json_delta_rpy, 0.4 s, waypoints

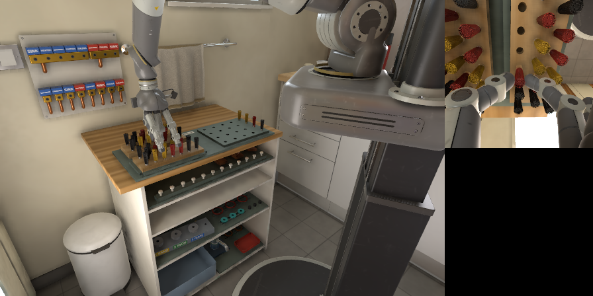R 626 -30 92, -5 3 -100, -87 48 5, 12, tips 0 -18 176, 30 112 167, 0 18 178, -30 111 167. Base. Camera 63 660 485, 36 -82 -45, -91 -40 1

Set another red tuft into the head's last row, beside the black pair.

{"arm": {"position": {"x": 0.5, "y": 0.8, "z": -8.0}, "grip": 0.09, "thumb": {"thumb_x": 0.0, "thumb_y": -1.6, "thumb_z": 0.0}, "index": {"index_x": 0.0, "index_y": -0.4, "index_z": 0.2}, "middle": {"middle_x": 0.0, "middle_y": 1.6, "middle_z": 0.1}, "ring": {"ring_x": 0.0, "ring_y": -0.4, "ring_z": 0.2}}}
